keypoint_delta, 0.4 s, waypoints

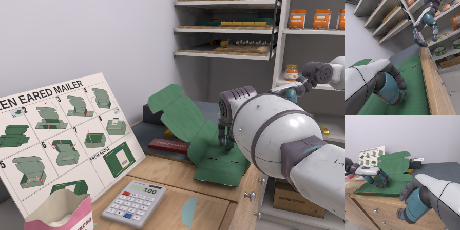R 383 338 988, -26 75 -62, -92 0 38, 23, tips 22 36 153, 30 80 155, 5 80 155. L 184 384 868, -1 97 26, 2 26 -97, 7, tips 22 -47 152, 30 -74 155, 6 -74 154. Base. Camera 422, 0 31 95, 100 -1 0

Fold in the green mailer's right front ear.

R498500500497501502505501498t500500500i501500500m500500500 L499512498501506476501493525t499525504i500499500m500500500 B500500500
